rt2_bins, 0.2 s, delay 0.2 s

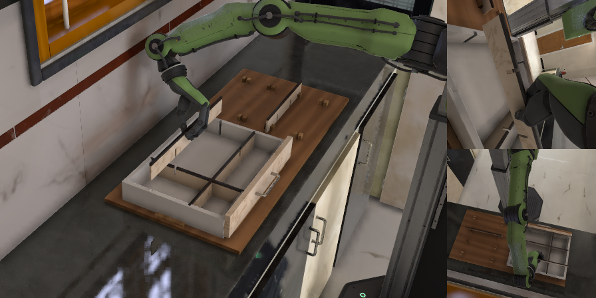R 283 -636 122, 56 12 -82, -30 95 -7, 0, tips 16 40 124, 19 56 125, 5 53 124, -13 49 121. Base. Camera 1446 25 1017, -74 -36 -57, -47 88 5

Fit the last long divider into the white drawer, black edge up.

0 128 128 125 128 128 128 255 128 128 128 128 128 128 128 128 128 128 128 128 128 128 128
